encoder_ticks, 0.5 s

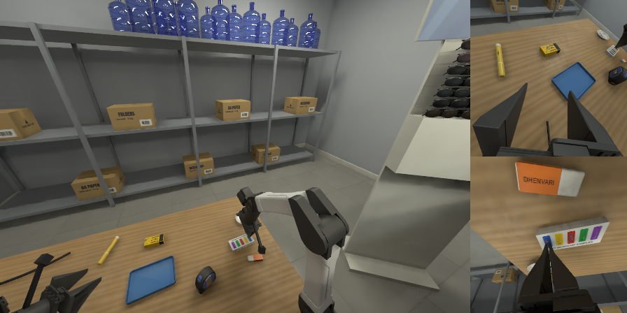R joints 15 9 116 33 92 5, 393 -210 28, 36 7 -93, -18 98 0, 3. L joints -50 -7 138 51 35 95, 320 356 114, 61 -54 -58, -60 -79 11, 75. Camera -71 -23 677, 87 -22 -43, -25 -97 0
2223,2155,3369,2427,3092,2101,3,1477,1968,3622,2627,2450,3128,75

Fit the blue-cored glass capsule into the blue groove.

2223,2153,3367,2435,3092,2100,15,1477,1968,3622,2627,2450,3128,75
